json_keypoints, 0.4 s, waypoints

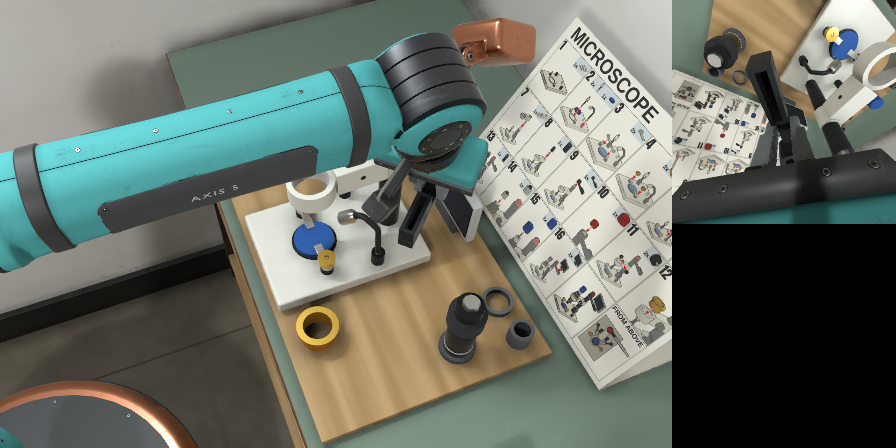R 664 180 251, 20 28 -94, -84 55 -1, 17. Camera 488 -284 864, 8 57 -82, 99 -14 -1
{"arm": {"points": [640.6, 146.6, 363.9, 679.6, 170.0, 251.3, 648.5, 190.4, 250.9]}}

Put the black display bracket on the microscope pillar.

{"arm": {"points": [661.2, 182.7, 451.3, 672.3, 223.7, 338.6, 652.3, 224.2, 338.6]}}
